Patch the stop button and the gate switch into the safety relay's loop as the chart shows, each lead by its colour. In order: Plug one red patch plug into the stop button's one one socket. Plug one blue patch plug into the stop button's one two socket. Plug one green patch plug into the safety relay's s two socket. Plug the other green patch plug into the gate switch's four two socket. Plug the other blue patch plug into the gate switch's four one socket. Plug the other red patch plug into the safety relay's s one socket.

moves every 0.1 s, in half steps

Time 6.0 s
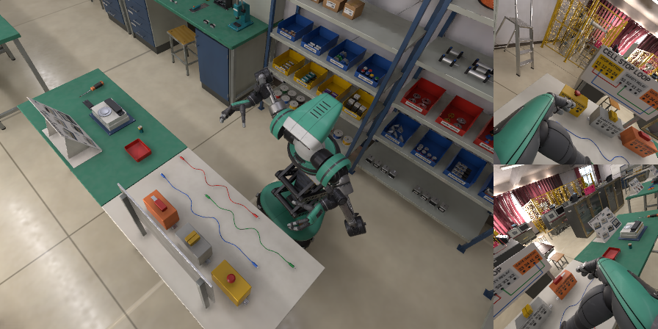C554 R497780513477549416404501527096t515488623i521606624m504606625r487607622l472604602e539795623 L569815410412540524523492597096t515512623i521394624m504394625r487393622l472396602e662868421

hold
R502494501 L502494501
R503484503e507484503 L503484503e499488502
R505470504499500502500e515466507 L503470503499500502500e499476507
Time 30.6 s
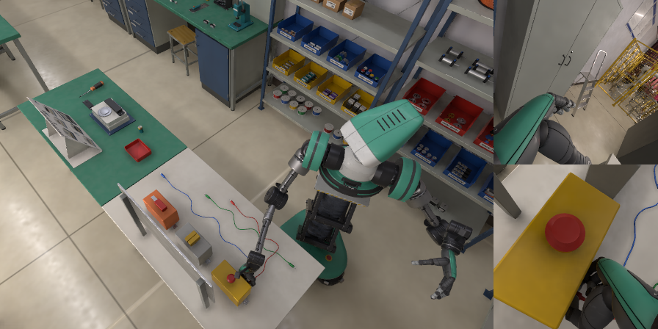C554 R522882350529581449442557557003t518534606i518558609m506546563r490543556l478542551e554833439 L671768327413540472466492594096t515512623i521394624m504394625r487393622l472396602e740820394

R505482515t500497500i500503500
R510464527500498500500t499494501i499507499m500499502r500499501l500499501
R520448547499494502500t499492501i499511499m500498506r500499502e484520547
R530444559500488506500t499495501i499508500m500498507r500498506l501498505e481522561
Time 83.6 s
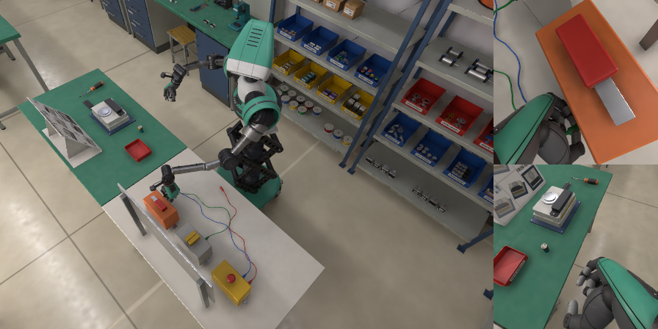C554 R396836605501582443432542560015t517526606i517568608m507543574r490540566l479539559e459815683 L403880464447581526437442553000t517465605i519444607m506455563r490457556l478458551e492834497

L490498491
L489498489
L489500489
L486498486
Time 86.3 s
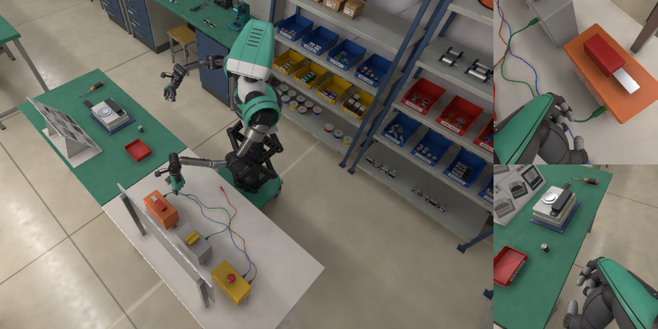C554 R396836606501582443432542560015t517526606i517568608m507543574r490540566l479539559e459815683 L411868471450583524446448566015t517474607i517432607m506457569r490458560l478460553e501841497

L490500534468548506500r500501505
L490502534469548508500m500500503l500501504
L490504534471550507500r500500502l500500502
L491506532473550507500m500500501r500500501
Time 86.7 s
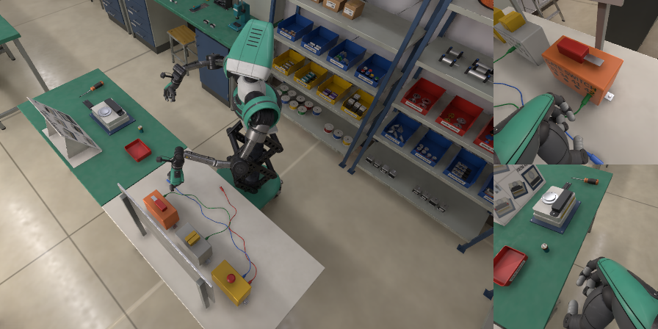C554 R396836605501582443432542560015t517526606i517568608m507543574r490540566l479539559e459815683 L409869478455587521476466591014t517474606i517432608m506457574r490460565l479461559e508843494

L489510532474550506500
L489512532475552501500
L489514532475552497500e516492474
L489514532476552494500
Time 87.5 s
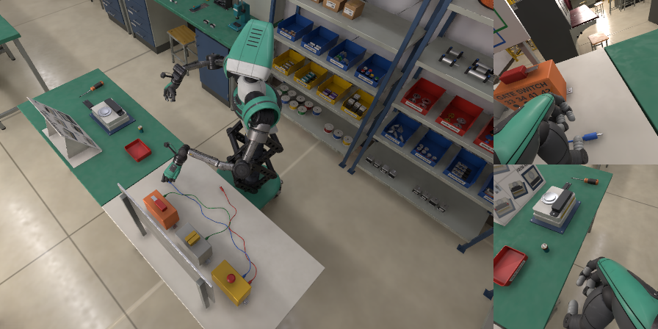C554 R396836605501582443432542560015t517526606i517568608m507543574r490540566l479539559e459816683 L405876492480597514552499585014t517474606i517432608m506457574r490460566l479461559e511840487

L491544525486538482500
L495548515492522490500
L498542505497508497500
L503528501
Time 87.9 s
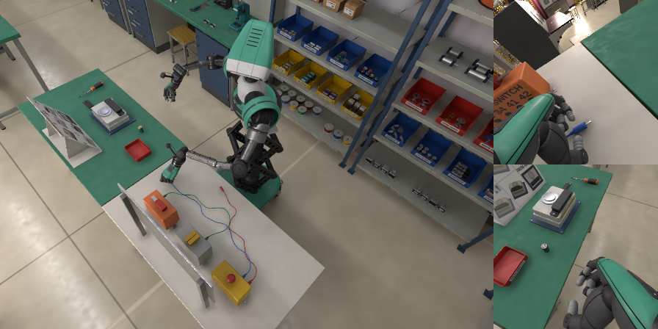C554 R396836605501582443432542560015t517526606i517568608m507543574r490540566l479539559e459816683 L404886495491599510567499575014t517474606i517432608m506457574r490460566l479461559e509840489

L500508500
hold
hold
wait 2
L501500497
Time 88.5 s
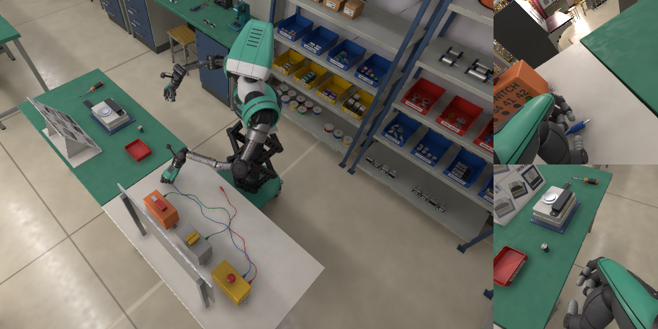C554 R396836605501582443432542560015t517526606i517568608m507543574r490540566l479539559e459816683 L404887495491599510566499575014t517474606i517432608m506457574r490460566l479461559e509840489

L500502496
L498504494502498499500
L497504493
L497504493
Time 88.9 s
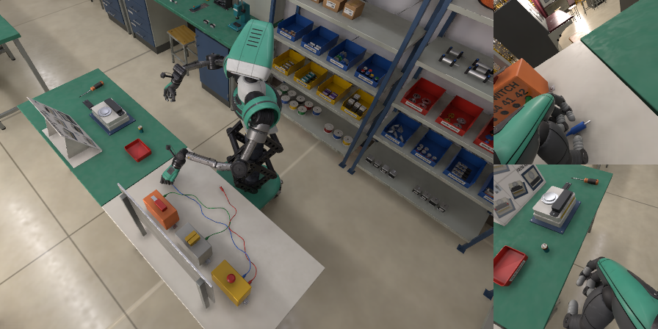C554 R396836605501582443432542560015t517526606i517568608m507543574r490540566l479539559e459816683 L403888494491599510566498575014t517474606i517432608m506457574r490460566l479461559e509840489

L499506492
L499504492501498502500
L499504492
L500506494
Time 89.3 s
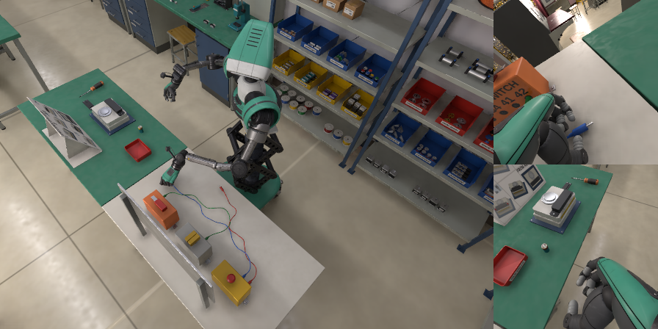C554 R396836605501582443432542560015t517526606i517568608m507543574r490540566l479539559e459816683 L403889493490599511565498576014t517474606i517432608m506457574r490460566l479461559e509840489

L499508498
L500510500
L500512500
L500512500
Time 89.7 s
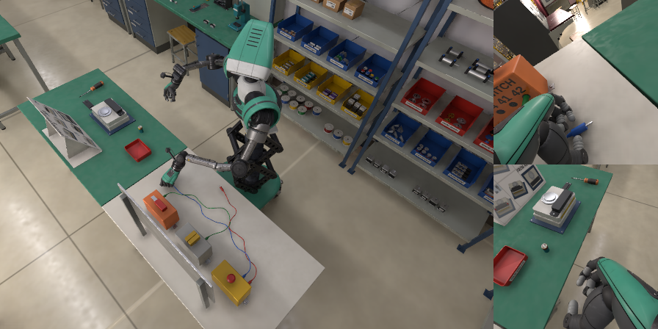C554 R396836605501582443432542560015t517526606i517568608m507543574r490540566l479539559e459816683 L403891492490599511565498576014t517474606i517432608m506457574r490460566l479461559e509840489

L500510500
L502510499
L502510499
L503512501
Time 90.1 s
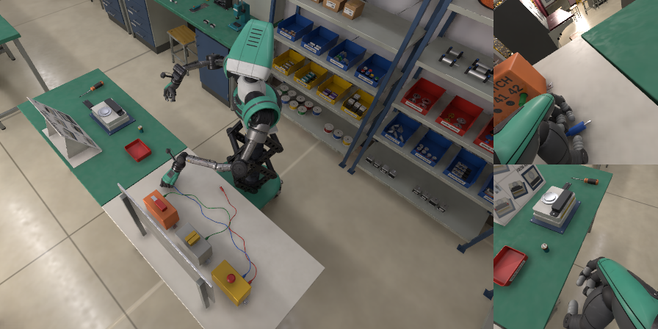C554 R396836605501582443432542560015t517526606i517568608m507543574r490540566l479539559e459816683 L403893492490599511565499576014t517474606i517432607m506457574r490460566l479461559e509840490

L502498499
hold
L500500500
hold
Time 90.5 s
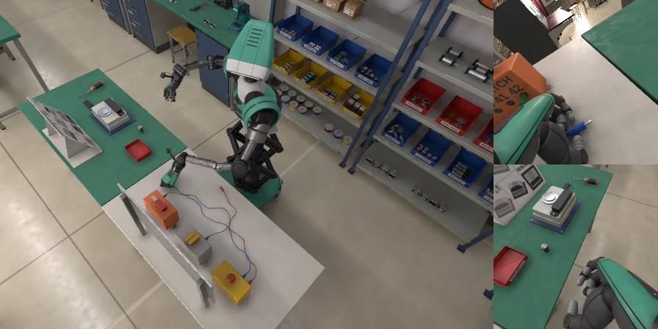C554 R396836605501582443432542560015t517526606i517568608m507543574r490540566l479539559e459816683 L403892492490599511565499576014t517474606i517432607m506457574r490460566l479461559e509840490

hold
L500500500
hold
L500502500
hold
Li499500501
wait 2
Lt500495500i500505500
hold
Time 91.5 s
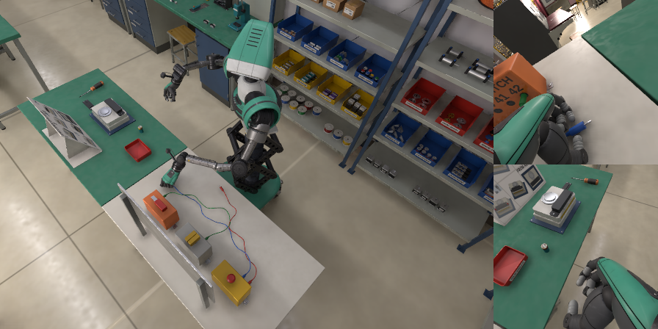C554 R396836605501582443432542560015t517526606i517568608m507543574r490540566l479539559e459816683 L403892492490599511565499576014t517474606i517432608m506457574r490460566l479461559e509840490

hold
Li500505500
hold
Lt500499500i500504500
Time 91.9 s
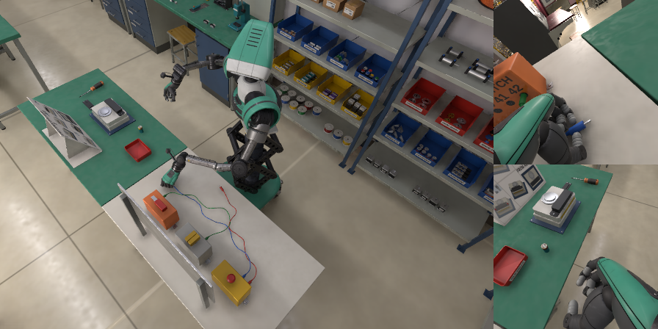C554 R396836605501582443432542560015t517526606i517568608m507543574r490540566l479539559e459816683 L403892492490599511565499576006t517469606i518439607m506457574r490460566l479461559e509840490

Lt500498500i500504500
Lt500497501i500504501
Lt500496500i500504501
Lt501498499i501502499
